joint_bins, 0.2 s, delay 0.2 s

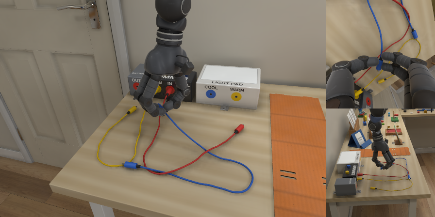R joints 108 17 -122 99 -58 24 18, 721 8 825, -18 8 -98, -88 43 20, 4, tips 0 -15 158, 15 11 160, -15 12 160. Torso joints 613. Camera 269 -295 1191, 70 46 -55, 51 -86 -7

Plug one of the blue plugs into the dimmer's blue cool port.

119 137 137 119 132 128 162 0 128 128 128 128 128 128 128 128 128 128
